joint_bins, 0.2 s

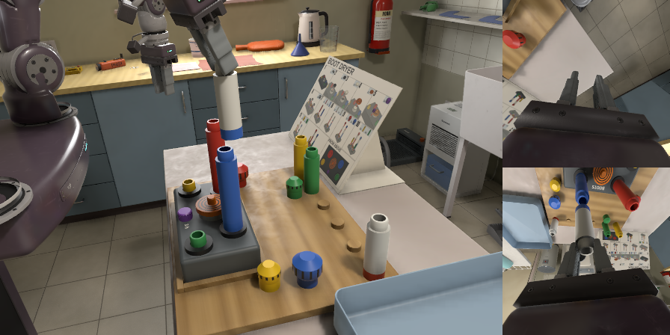R joints -18 -6 11 110 0 42 0, 421 -73 407, 37 11 -92, -30 95 0, 29. L joints 39 8 23 109 0 40 1, 318 399 252, 0 0 -100, -64 77 0, 30. Torso joints 804. Base. Camera 333 -693 538, 17 87 -46, 97 -23 -7

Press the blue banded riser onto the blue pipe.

127 122 129 135 128 127 128 49 128 128 128 128 128 128 128 82 128 128 128 128
